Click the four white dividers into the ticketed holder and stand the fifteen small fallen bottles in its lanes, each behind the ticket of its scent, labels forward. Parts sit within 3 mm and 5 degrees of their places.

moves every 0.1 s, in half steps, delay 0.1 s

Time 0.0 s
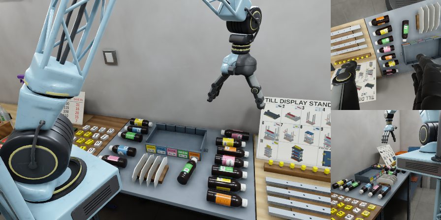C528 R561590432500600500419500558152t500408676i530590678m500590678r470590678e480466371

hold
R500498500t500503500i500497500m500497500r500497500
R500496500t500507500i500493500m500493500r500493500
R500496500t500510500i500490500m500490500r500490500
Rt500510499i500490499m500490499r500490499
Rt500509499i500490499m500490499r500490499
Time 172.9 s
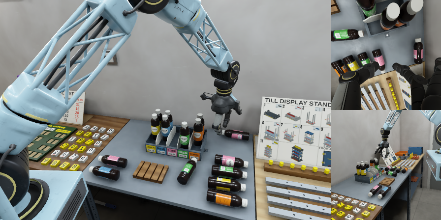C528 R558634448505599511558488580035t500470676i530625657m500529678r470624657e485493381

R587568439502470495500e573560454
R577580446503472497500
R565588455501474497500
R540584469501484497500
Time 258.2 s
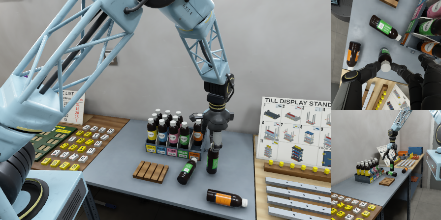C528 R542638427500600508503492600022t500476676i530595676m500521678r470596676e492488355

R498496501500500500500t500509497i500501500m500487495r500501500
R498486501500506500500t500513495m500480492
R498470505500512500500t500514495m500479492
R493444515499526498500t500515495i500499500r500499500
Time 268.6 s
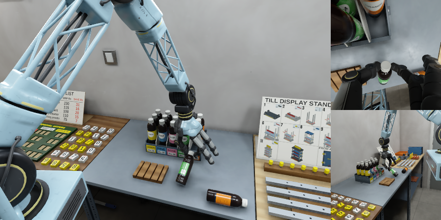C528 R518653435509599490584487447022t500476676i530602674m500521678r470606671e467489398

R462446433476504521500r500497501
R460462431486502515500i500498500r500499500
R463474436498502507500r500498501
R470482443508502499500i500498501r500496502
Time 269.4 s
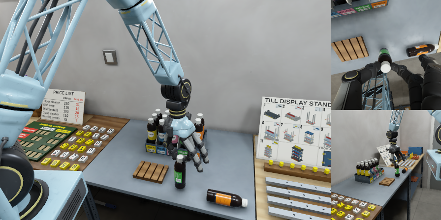C528 R505640413503600491583492445022t500475676i530595676m500521678r470598675e460473381

R499496498509500495500
hold
hold
hold
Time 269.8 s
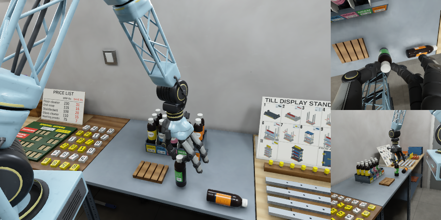C528 R505640412506600496583493445022t500475676i530595676m500521678r470597676e458470377

hold
R500506500t500509497m500486495
R500514500499500503500t500513495i500501499m500480492
R500516500t500514495m500479491
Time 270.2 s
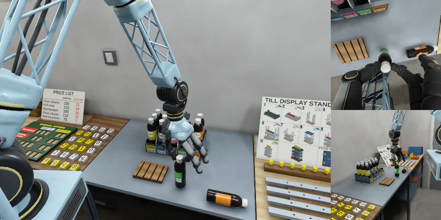C528 R505641412506600496583493445021t500476676i530595676m500520678r470597676e458471377

R502512499t500515495i500499500m500478491r500499500
R500506500
R500506500t500511497i500499500m500483494
Rt500503499i500501500m500494498r500501500
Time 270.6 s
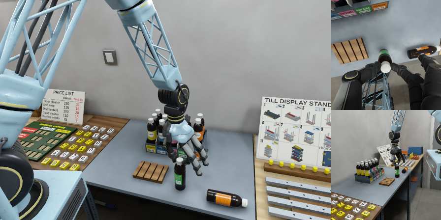C528 R505643412505600495583493445020t500476676i530595676m500520678r470596676e460473379

R500502500t500499500m500500501
Rt500499500m500501500
Rt500499500
Rt500499500m500500499
Rt500497500m500502500
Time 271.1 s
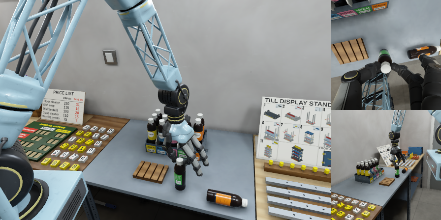C528 R505643412505600495583493445024t500474676i530596676m500522678r470597676e460473379

Rt500492500i500509495m500508500r500509495
Rt500491500i500517491m500510500r500516491
Rt500494500i500520488m500507500r500520487
R499498498500522500500t500498500i500517488r500517487
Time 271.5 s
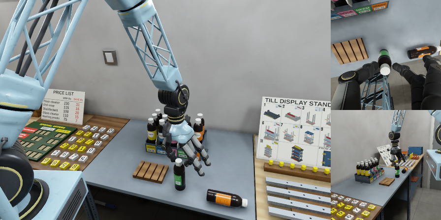C528 R505644412505600495583493445039t500467676i530608670m500530678r470609670e460473379

R499494498500556500500i500512490r500510491e487500513
R497494499499580498500i500508493r500508493
R500498500499590498500i500505496r500508493
R500500500499590498500i500503498
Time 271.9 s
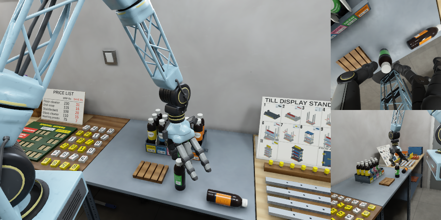C528 R505643412503600494551493415041t500466676i530622659m500531678r470617664e458473382

R502500499499586498500r500507494e483508529
R500500500497562499500
R500500500497526499500
R501500502r500503497
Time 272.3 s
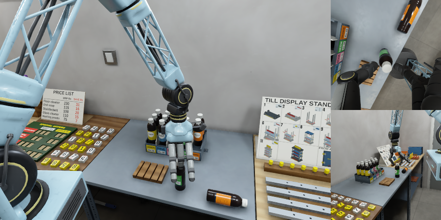C528 R505643412500600492500492400041t500466676i530625657m500531678r470622659e454474388

hold
hold
R497498497500500500500t500504500m500496500
R496496493t500505500m500495500
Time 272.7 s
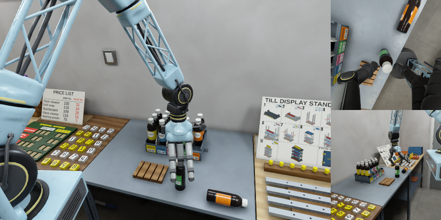C528 R505643412500600492501492400041t500466676i530625657m500531678r470621660e453474389

R496498493t500508500m500492500
R499502496t500510500m500490500
R499504498t500505500m500495500
Rt500505500m500495500
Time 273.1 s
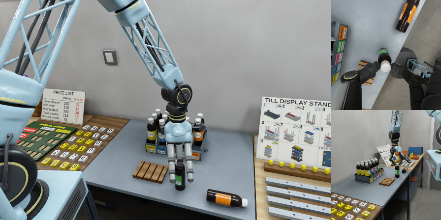C528 R504643411500600492500492400024t500475676i530625657m500523678r470621660e453474388

Rt500503499m500494498r500503497
Rt500508497i500496503m500486495r500499500
Rt500513495i500493506m500478491r500496503
Rt500514495i500493506r500493505
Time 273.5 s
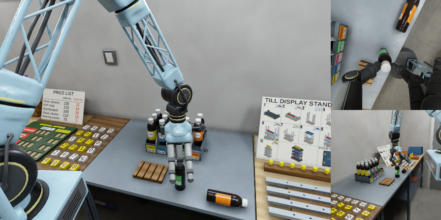C528 R504643411500600492500492400022t500476676i530622659m500521678r470618662e453474388

Rt500514495i500492506m500478491r500495504
R500492500i500492506r500497502
R500480500500496500500i500492506r500499501
R501456502500490500500i500492505e481474470
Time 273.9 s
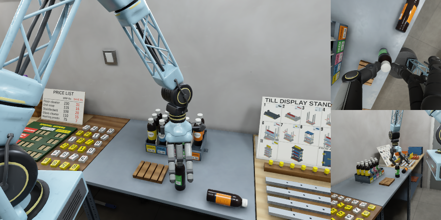C528 R504642411500600492501492400021t500476676i530613666m500520678r470610669e453474388

R499430504500484500500i500492505r500497502
R502406512500476500500i500493504r500498501
R503390520500466500500i500493504
R507388533500456500500i500494503r500499501
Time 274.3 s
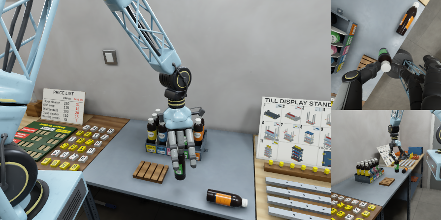C528 R505626412502600492516492402021t500476676i530604672m500520678r470607671e446467380

R511392545501452502500i500495502r500497502
R514400561499448503500i500496502
R519408574498446501500i500496502r500499500
R521418586500446500500
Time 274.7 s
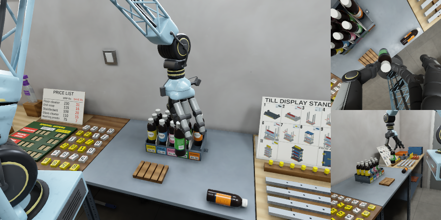C528 R507603423504600493550492414021t500476676i530598675m500520678r470605672e438460371

R521426592500448500500i500497501r500499500e511506507
R523434598500448500500r500496502
R524440602500448500500r500495503
R524446606500448500500r500495503
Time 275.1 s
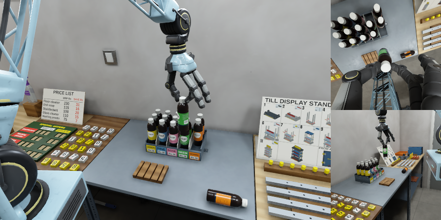C528 R512587443507600495580491441021t500476676i530594676m500520678r470603673e439461372

R525452610500448500500
R527464609503448501500
R527478609503448501500
R524498606502446499500
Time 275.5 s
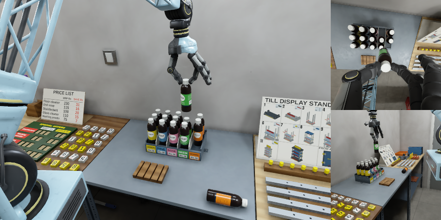C528 R517578467508600497597492476021t500476676i530594676m500520678r470599675e445467381

R522522600502446499500e551552550
R520552582502446499500
R517580562502448499500
R510600541502452499500
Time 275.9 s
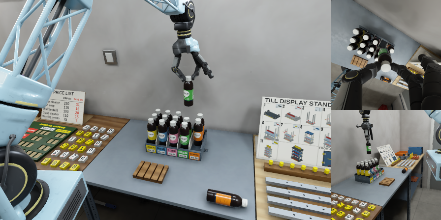C528 R522585487508600500598492517021t500476676i530594676m500520678r470599675e456478393

R504610524502458499500
R503608509502466499500
R501596502502474499500
R497570499502484499500
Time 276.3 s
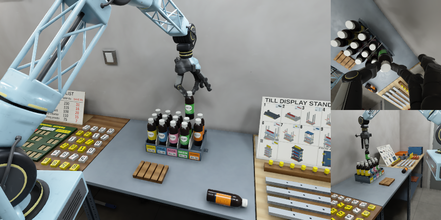C528 R523608492508600503589492545021t500476676i530594676m500520678r470599675e464488400

R497546497502492499500
R499522498502496499500
hold
hold
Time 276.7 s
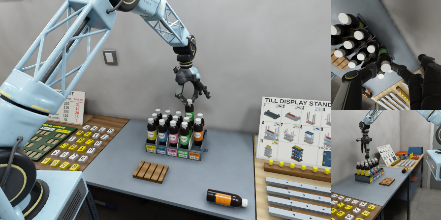C528 R523617492508600504586491550021t500476676i530594676m500520678r470599675e467492402

hold
R499498496e504498494
R497502492500502500500e504498494
R497504486
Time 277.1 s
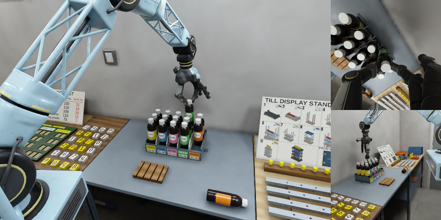C528 R523617492508600504586491550021t500476676i530594676m500520678r470599675e467492401

R497508484498502501500
R496518489
R497528492
R498538494
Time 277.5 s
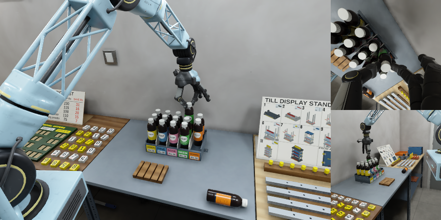C528 R522620489507600503587492549021t500476676i530594676m500520678r470599675e467491401

R499540496
R500526500
hold
hold
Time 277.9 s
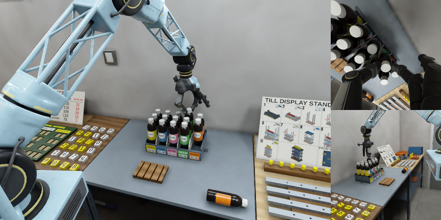C528 R522627489507600503587492549021t500476676i530594676m500520678r470599675e469494403

hold
R500510500
R500518500
R498524501497500499500
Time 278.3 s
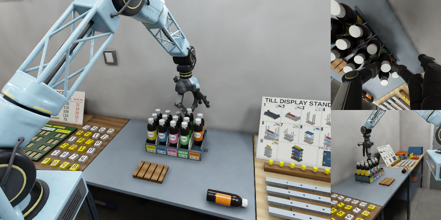C528 R522628489507600503587492549021t500476676i530594676m500520678r470599675e469495403

R498522501
R498512501
R500502500
hold
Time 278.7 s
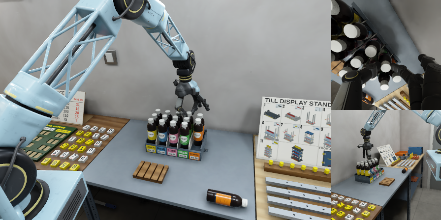C528 R522632489508600502587492549021t500476676i530594676m500520678r470599675e469497405

hold
hold
hold
R499498498503500501500
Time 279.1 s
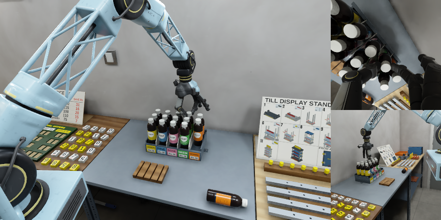C528 R522632489508600502587492549021t500476676i530594676m500520678r470599675e469497405

R501500497
R501500497503500501500
R500502500
hold
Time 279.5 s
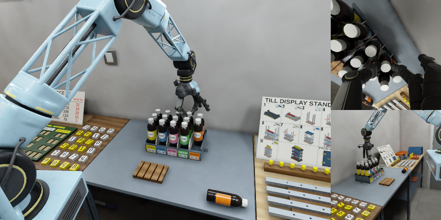C528 R522633489507600504587492549021t500476676i530594676m500520678r470599675e470497404

R500502500
R501504497
R499506498
hold
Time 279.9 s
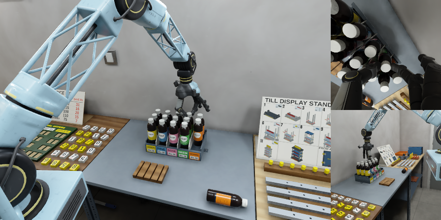C528 R522634489507600504587492549021t500476676i530594676m500520678r470599675e470497405

hold
hold
R502498499
R502494499
R500492500
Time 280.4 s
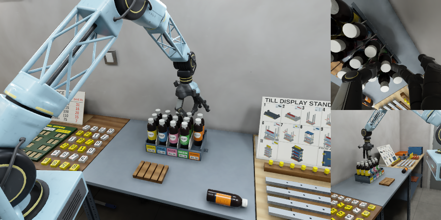C528 R522634489507600504587492549021t500476676i530594676m500520678r470599675e470497405

R500494500
R500498500
R500502500
R500504500
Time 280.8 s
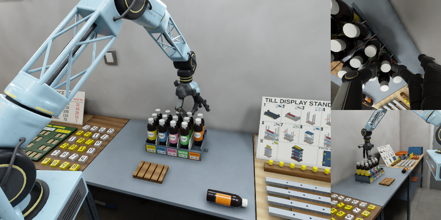C528 R522633489507600504587492549021t500476676i530594676m500520678r470599675e470497404

R499504498
R500502500
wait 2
R499502498
R499504498t500511496m500484494
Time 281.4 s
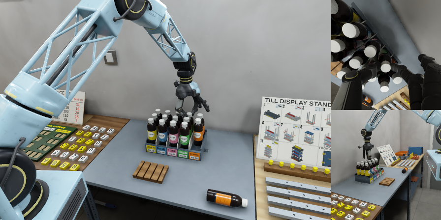C528 R522634489507600504587492549021t500476676i530594676m500520678r470599675e470497405

Rt500504499m500494499
R500506500t500499500m500500501
Rm500501500
R500504500t500499500
R500494500t500499500m500501499
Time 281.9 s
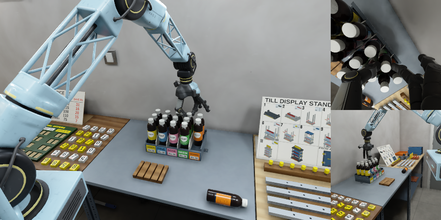C528 R522634489507600504587492549024t500475676i530594676m500522679r470599675e470498405

R501478497t500499500
R505454490t500495500i500502499m500504500r500502499
R509436476502496499500t500494500i500515492m500505500r500513492e498460458
R520440442506490500500t500495500i500520489r500515491
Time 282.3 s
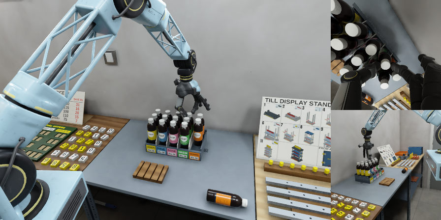C528 R523630488507600504587492549027t500473676i530595676m500524678r470599675e469495403

R533456412510484503500t500498500i500520488r500515490
R541480397510482503500i500515489r500512491
R542500395510480503500i500511491r500509493
R539516398510480505500r500509493e532482419
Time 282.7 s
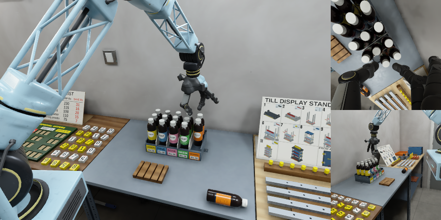C528 R529620471506599510581489557035t500469676i530617664m500528678r470616665e472484386

R540522400510480505500i500505496e524488435
R538528400510480503500e519492449
R539532398510480503500r500502498e519496457
R542536395510480505500r500503497e525504462
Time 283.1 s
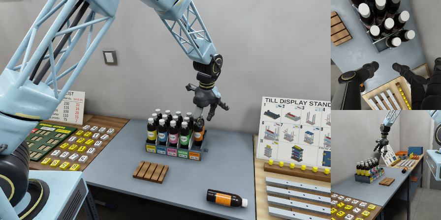C528 R537625450502598518572486568036t500469676i530625657m500528678r470622659e478481372

R543540397510478505500e530512464
R542544399510478505500e537518466
R538544402510480505500e547526452
R540546402508480506500e560534433
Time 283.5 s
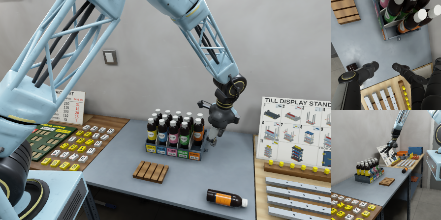C528 R546633428495597526561482577036t500469676i530625657m500528678r470622659e484483363

R542550399508478506500e566544420
R541554397511476507500e567550418
R541556397511476507500e565558419
R542558401509478508500e560564422
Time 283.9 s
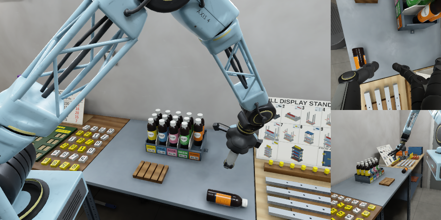C528 R555644406487594531548479585036t500469676i530625657m500528678r470622659e497492348

R540562402507480508500
R537562409506482506500
R527556431505488502500
R518544454
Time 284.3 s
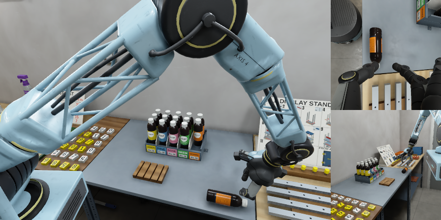C528 R564657385476591533535476590036t500469676i530625657m500528678r470622659e510507332

R507522478
hold
hold
hold
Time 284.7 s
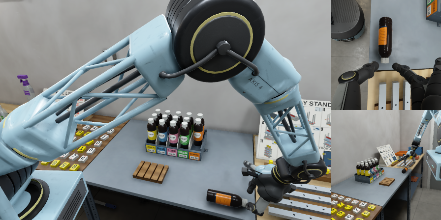C528 R566663379475591534533475591036t500469676i530625657m500528678r470622659e513512328

R500500500
hold
R499500503
hold
hold
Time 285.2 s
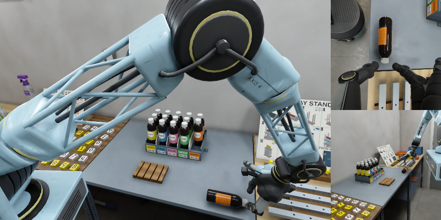C528 R566663379476591534534475591036t500469676i530625657m500528678r470622659e513512328

hold
R495516504
R489536510t500502500m500499500r500502498
R487544513m500498500
R487540513t500504499i500497503m500493498r500500499
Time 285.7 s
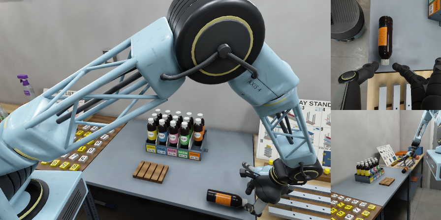C528 R565666380476591534534475591035t500469676i530625657m500528678r470622659e514514329

R492526507t500502500i500499500m500498500r500503497
R497512503t500505500i500500499m500496500
Ri500502498
Rt500504500m500496500
